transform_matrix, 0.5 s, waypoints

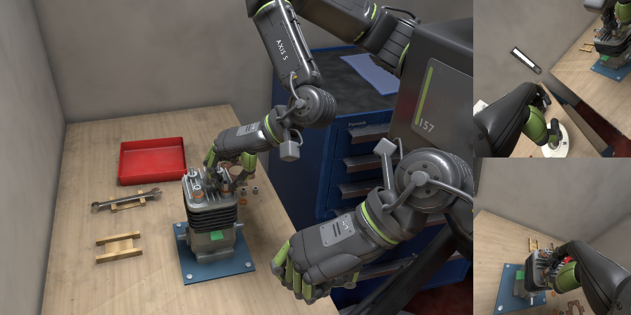R 447 -156 204, 17 -13 -98, 81 -55 22, 17, tips 15 31 124, 24 62 125, 6 62 125, -10 41 64, -22 40 57. L 434 137 233, 0 0 -100, -92 39 0, 18, tips 17 -23 106, 17 -70 108, 6 -44 74, -10 -40 66, -21 -39 60. Base. Camera 666 440 706, -31 -76 -57, -93 38 0
right matrix: 0.563 0.808 0.174 0.447 0.826 -0.548 -0.131 -0.156 -0.010 0.217 -0.976 0.204; gripper: 0.017; thumb: 0.015 0.031 0.124; index: 0.024 0.062 0.125; middle: 0.006 0.062 0.125; ring: -0.010 0.041 0.064; little: -0.022 0.040 0.057
left matrix: -0.388 -0.922 0.004 0.434 -0.922 0.388 0.000 0.137 -0.001 -0.004 -1.000 0.233; gripper: 0.018; thumb: 0.017 -0.023 0.106; index: 0.017 -0.070 0.108; middle: 0.006 -0.044 0.074; ring: -0.010 -0.040 0.066; little: -0.021 -0.039 0.060
base: 0.000 0.000 0.000

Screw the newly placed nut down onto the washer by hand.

right matrix: -0.365 0.922 0.127 0.448 0.931 0.363 0.042 -0.159 -0.007 0.134 -0.991 0.204; thumb: 0.015 0.030 0.124; middle: 0.006 0.063 0.125; ring: -0.010 0.040 0.066; little: -0.022 0.040 0.059
left matrix: -0.388 -0.922 0.004 0.435 -0.922 0.388 0.002 0.135 -0.003 -0.003 -1.000 0.233; middle: 0.007 -0.044 0.074
